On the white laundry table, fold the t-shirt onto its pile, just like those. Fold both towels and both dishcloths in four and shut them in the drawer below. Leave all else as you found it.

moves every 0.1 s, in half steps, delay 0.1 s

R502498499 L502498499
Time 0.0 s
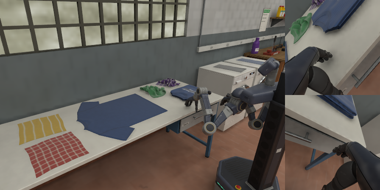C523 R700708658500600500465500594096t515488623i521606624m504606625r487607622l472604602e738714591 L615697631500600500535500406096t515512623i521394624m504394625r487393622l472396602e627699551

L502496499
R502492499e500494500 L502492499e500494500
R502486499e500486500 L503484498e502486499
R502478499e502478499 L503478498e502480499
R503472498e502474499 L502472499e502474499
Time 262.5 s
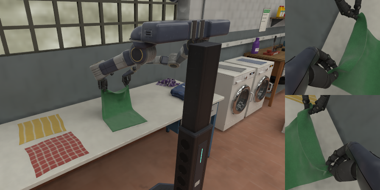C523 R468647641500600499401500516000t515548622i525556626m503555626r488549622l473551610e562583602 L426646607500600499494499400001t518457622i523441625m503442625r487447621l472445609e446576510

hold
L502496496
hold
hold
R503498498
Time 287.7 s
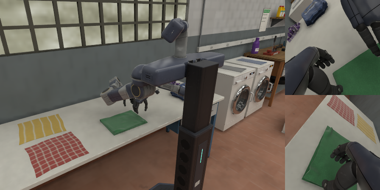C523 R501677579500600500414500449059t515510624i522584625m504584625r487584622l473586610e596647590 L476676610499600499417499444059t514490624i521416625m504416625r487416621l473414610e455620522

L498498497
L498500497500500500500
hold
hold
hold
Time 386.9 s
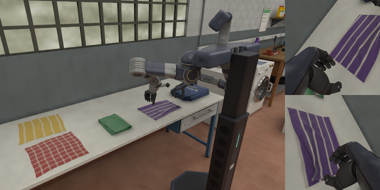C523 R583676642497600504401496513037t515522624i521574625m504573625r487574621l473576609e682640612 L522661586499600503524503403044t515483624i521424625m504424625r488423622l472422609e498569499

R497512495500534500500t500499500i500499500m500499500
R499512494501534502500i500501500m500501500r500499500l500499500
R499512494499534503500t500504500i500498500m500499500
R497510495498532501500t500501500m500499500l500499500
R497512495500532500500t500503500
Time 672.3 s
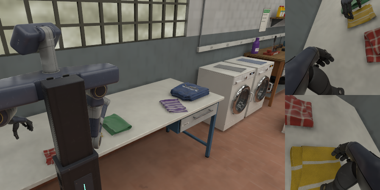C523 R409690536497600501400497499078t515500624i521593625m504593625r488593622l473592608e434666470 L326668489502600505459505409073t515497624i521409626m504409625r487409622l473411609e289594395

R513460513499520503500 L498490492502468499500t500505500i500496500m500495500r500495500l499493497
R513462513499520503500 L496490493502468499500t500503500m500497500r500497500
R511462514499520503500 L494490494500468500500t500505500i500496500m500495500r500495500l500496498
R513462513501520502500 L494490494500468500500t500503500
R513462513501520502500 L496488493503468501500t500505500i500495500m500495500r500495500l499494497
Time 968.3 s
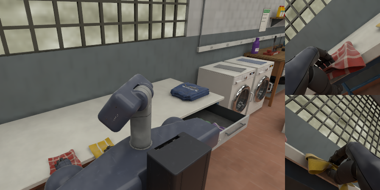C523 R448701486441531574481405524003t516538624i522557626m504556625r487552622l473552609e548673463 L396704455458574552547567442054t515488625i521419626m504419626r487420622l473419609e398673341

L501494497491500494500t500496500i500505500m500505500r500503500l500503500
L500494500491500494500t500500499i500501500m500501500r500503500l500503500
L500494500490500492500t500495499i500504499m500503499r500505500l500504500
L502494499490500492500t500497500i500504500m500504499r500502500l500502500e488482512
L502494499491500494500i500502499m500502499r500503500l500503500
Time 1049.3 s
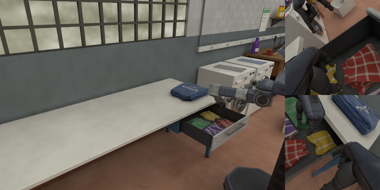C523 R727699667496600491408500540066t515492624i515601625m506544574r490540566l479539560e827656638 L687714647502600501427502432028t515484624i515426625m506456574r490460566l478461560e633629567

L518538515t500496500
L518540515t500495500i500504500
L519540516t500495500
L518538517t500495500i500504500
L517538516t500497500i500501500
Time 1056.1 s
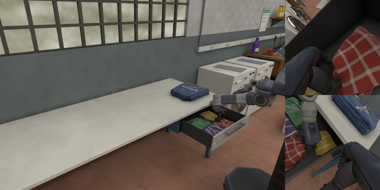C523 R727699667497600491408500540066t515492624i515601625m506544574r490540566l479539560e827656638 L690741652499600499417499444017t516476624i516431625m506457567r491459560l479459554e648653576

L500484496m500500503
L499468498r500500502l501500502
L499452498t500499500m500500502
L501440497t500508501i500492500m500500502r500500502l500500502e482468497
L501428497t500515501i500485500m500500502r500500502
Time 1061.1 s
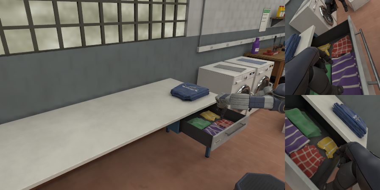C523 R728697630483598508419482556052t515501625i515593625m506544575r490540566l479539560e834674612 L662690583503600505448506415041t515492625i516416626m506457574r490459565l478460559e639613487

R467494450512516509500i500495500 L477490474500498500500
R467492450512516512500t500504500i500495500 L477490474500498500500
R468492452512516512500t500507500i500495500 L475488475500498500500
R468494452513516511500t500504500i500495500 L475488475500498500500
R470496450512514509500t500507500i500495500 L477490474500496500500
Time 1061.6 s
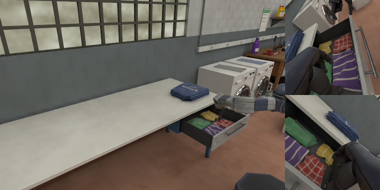C523 R718695617475595521430467564042t515507625i515585625m506544574r490540566l478539560e820688603 L655688576503600506450507414041t515492625i516416626m506457574r490459565l478460559e642614479

R481506446512510509500t500503500i500495500 L483490480
R492520441511506510500t500507500i500495500e480500517 L486490485500498500500
R498526443511504510500t500503500i500495500e474492534 L490490487500498500500
R500526442510504508500t500506500i500495500e460494531 L490490487502498499500
R499524440510504508500i500495500e453500519 L490490487502496499500
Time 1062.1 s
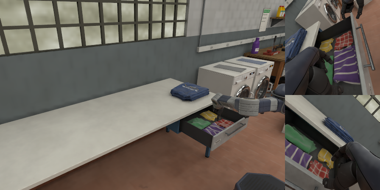C523 R713698602469589534440454565030t515515625i515577625m506544574r490540566l478539560e810691603 L650685571503600506452507412041t515492625i516416626m506457574r490459565l478460559e644614473

R498524438511504510500t500504500i500495500e456508497 L489490486
R498526438511504510500t500504500i500495500e461516479 L491490485500498500500
R499526440510504508500t500505500i500495500e462518472 L489490486
R499526440510506508500t500505500i500495500e469518460 L490490487500496500500
R499526444510504508500t500505500i500495500e477516458 L491490489
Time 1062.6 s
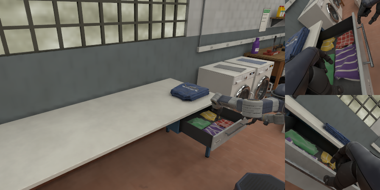C523 R712705586463582544447443563020t515521625i515569626m506543574r490540566l478539560e798694602 L646683567504600507455508411041t515492625i516416626m506457574r490459565l478460559e646614469

R501530467505502504500t500505500e486508478 L496492493
R502536492t500505500i500496500e496502498 L501496497
R501540502t500504499i500495499
R503540501t500511497i501489497m500500497r500500498l501500498
R502538499t500503500i500498500m500501500r499500500l501500500
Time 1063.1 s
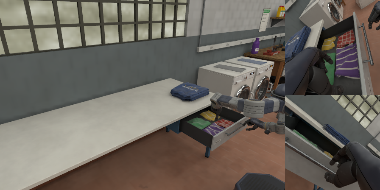C523 R711714578462579548451438561009t516529625i516563625m506543574r490540566l478539560e795696597 L644681565504600507456508411041t515492625i516416626m506457574r490459565l478460559e647613468

R502538499t500503499i500497499m499500500r499500500
R502538499t501511496i502489496m500500499r500500498l500500499
R503536501t500499500i500501500m500500501r501500500l500500501
R503522501t501506499i501495499m500500499r500500499l500500499
Rt501506498i501495498m500500497r500500497l501500497
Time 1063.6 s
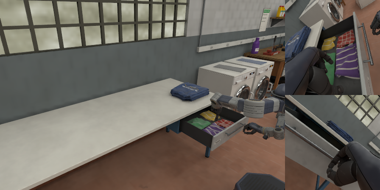C523 R711724578462579548451438561000t516539622i517552622m506544573r490540564l479539559e795696597 L644681565504600507456508411041t515492625i516416626m506457574r490459565l478460559e647613468

Rt499498501i499503501m500500501r500500501l500500501
Rt499498501i499503501m500500499r500501499l500500499
Rt499495502i499506502m500500502r500500503l500500502
R497498507t500503499i500497499m500500499r500501500l500500499
R489496513t499497501i499504501m500500502r500500502l500500502
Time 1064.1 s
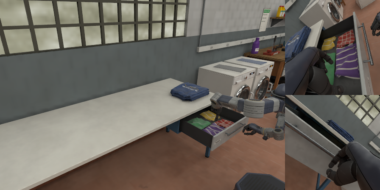C523 R711725578462579548450439561000t515537623i516555624m506544572r490540564l479539558e795696597 L644681565504600507456508411041t515492625i516416626m506457574r490459565l478460559e647613468

R489498516t500497501
R490498518i499505502
R490498515t500499501
R490498515
R489500516
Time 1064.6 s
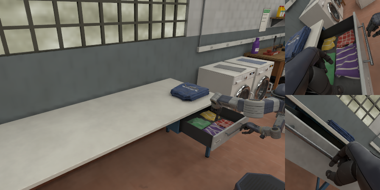C523 R708725583462579548450439561003t515534624i516559626m506544574r490540566l478539560e795695598 L644681565504600507456508411041t515492625i516416626m506457574r490459565l478460559e647613468

R487500517
R484500524
R482500528i499505501
R478500532i499506501
R476500533i499507502
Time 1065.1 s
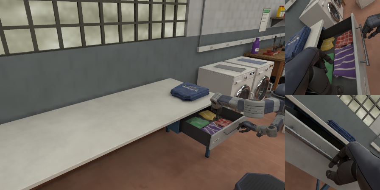C523 R704725587462579548450438561000t515534625i516555625m506544574r490540566l478539560e795695599 L644681565504600507456508411041t515492625i516416626m506457574r490459565l478460559e647613468

R473502537i499508502
R471500541i499508502
R468500543i499508501
R467500546i499508501
R467500546i499509502
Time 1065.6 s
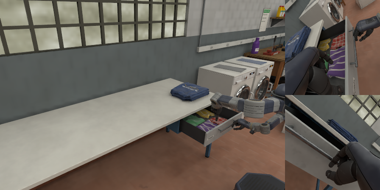C523 R696725597462579548450439561001t515534625i516557625m506544574r490540566l478539560e795695598 L644681565504600507456508411041t515492625i516416626m506457574r490459565l478460559e647613468

R467498546
R466498544
R466498544i498508501
R466498544
R467498546
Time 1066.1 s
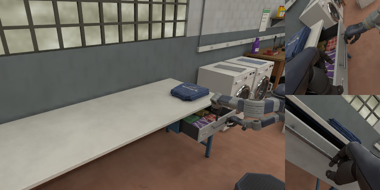C523 R686725609462579548450439562002t515534625i516559625m506544574r490540566l478539560e793696596 L644681565504600507456508411041t515492625i516416626m506457574r490459565l478460559e647613468

R467498546
R465498547
R465498547i499508502
R467498546
R468496543
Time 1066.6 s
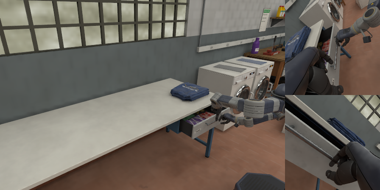C523 R677725621462579548450439561003t515534625i516560625m506544574r490540566l478539560e786694602 L644681565504600507456508411041t515492625i516416626m506457574r490459565l478460559e647613468

R469496542i499507501
R470496539e467480527
R472496538
R472496536
R478498532
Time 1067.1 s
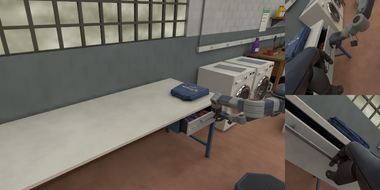C523 R668725631462579548450439561003t515534625i516560625m506544574r490540566l478539560e778689608 L644681565504600507456508411041t515492625i516416626m506457574r490459565l478460559e647613468

R480496529
R482496528
R484496524
R486496520i499506502
R488496519
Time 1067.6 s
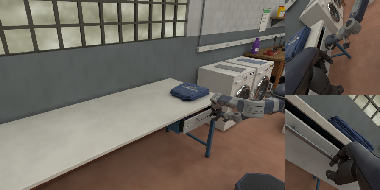C523 R663725638462579548450439561003t515534625i515560626m506544574r490540566l478539560e773686611 L644681565504600507456508411041t515492625i516416626m506457574r490459565l478460559e647613468

R490496518i499506501
R490498515
R492498514
Ri499506501
hold
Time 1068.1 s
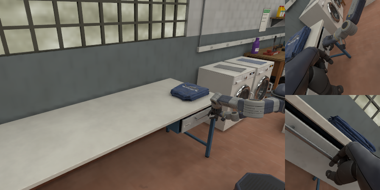C523 R660725642462579548450439561003t515534625i516560626m506544574r490540566l478539560e770685612 L644681565504600507456508411041t515492625i516416626m506457574r490459565l478460559e647613468

hold
R497498507
R495498510
R493498511
R493498511
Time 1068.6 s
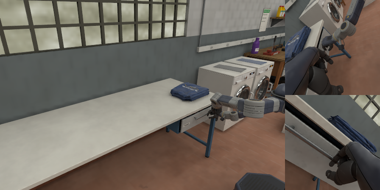C523 R659725643462579548450439561003t515534625i516560626m506544574r490540566l478539560e769684612 L644681565504600507456508411041t515492625i516416626m506457574r490459565l478460559e647613468

R495498510
R497498507i500501500
R497498507i500501500
R497498507i500501500
hold
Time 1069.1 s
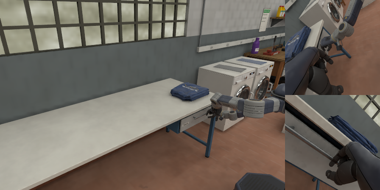C523 R657725645462579548450438561002t515534625i516559625m506544574r490540566l478539560e767683613 L645681565504600507456508411041t515492625i516416626m506457574r490459565l478460559e647613468

hold
hold
R514498484t500497500i499508501e510504501
R529496466t500496500i498510501e526514496
R538496458t500495500i499506500e533520489
R538496455i500501500e534520486
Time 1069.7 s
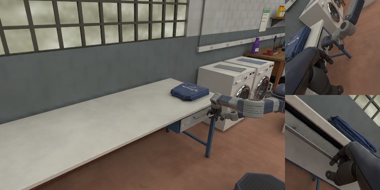C523 R660724642462579548451439561007t515532625i515564626m506544574r490540566l478539560e770684612 L644682565504600507456508411041t515492625i516416626m506457574r490459565l478460559e647613468

R537496457t500496500i500501500
R534496460t500496500i500502500 Lt500501500i499498500
R528490473t500494500i500504500 L502498499
R523486484499500498500t500497500i500502500 Lt500503500i500497500
R522482489t500494500i500506500 L502496496
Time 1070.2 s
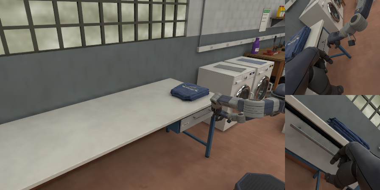C523 R669723631462579548450439561015t515526625i515568626m506544574r490540566l478539560e779690608 L644681565504600507456508411042t515492625i515414626m506457574r490459565l478460559e647613468

R520482488497500499500t501498500i500503500 Lt500504500i500497500
R519482489496500498500t501493500i500507500 L502496496
R520484488t500498500i500502500 Lt500504500i500496500
R522484489497500499500t500492500i500507500 L501498497
R521482492497500499500t500498500i500502500e513502499 L502496496t500503500i500496500
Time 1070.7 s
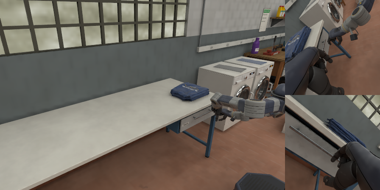C523 R674718628463581546449441563026t515519625i515575626m506544574r490540566l478539560e784692606 L644681564504600507456508411049t515497625i515410626m506457574r490459565l478460559e648613467

R520482490498500497500t500492500i500508500
R520482488t500498500i500502500 Lt500503500i500497500
R520482488497500499500t500492500i500508500 L501498497
R520482490497500499500t500497500i500503500 L502496496t500504500i500497500
R520482488496500498500t500492500i500508500 L502496496
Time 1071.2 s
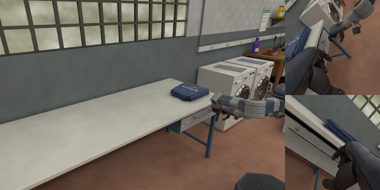C523 R679714625464582544448443564036t515512625i515582626m506544574r490540566l478539560e788693604 L644680564504600507456508411056t515501625i515405626m506457574r490459565l478460559e648613466

R520482488t500496500i500504500 L502496496t500503500i500497500
R522482489499500498500t500492500i500508500
R522484489498500497500 L503496498t500503500i500497500
R520484490t500493500i500507500 L502496496
R520482490497502499500t500494499i500505499 Lt500503499i500497499
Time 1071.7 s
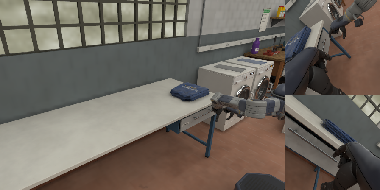C523 R684709622466584542447446565051t515502625i515593626m506544574r490540566l478539560e792694601 L644680563504600507456508411063t515506625i515400626m506457574r490459565l478460559e649613466

R520482488497500499500t500494500i500505500 L502496499
R520482488498500497500t500494500i500505500e509500499 L502496499t500503499i500496499
R522482489t500495499i500505499e505500501 L502496496
R520484490497500499500t500496499i500504499 Lt500503500i500496499
R522484489497500499500t500495499i500504499 L503498498i500497499
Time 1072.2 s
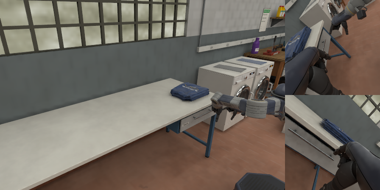C523 R689704619468585541446448566065t515492624i515601625m506544574r490540566l478539560e795695600 L644679562504600507456508411068t515510624i515397625m506457574r490459565l478460559e649612465

R519484489497500499500 L502496496
R513490494499500498500
R505496497i500501500
Lt500501500
hold
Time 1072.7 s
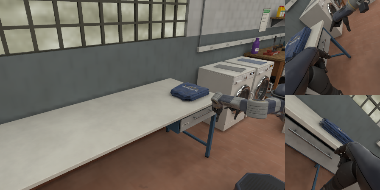C523 R693702617469586539446450567072t515488623i515605624m506544574r490540566l478539560e796695599 L644679562504600507456508411071t515512623i515394624m506457574r490459565l478460559e650612465

hold
hold
R504498500
L503498501
R503500501
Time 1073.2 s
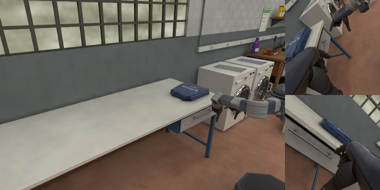C523 R693701617469586539446450567072t515487623i515606624m506544574r490540566l478539560e796695599 L644679562504600507456508411072t515512623i515394624m506457574r490459565l478460559e650612465

hold
hold
hold
hold
hold
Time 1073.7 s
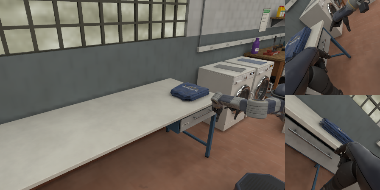C523 R693702617469586539446450567072t515487623i515606624m506544574r490540566l478539560e797695599 L644679562504600507456508411072t515512623i515394624m506457574r490459565l478460559e649612465

hold
hold
hold
hold
hold
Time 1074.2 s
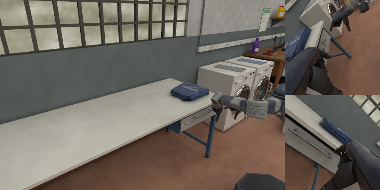C523 R693702617469586539446450567072t515487623i515606624m506544574r490540566l478539560e797695599 L644679562504600507456508411072t515512623i515394624m506457574r490459565l478460559e650612465

done
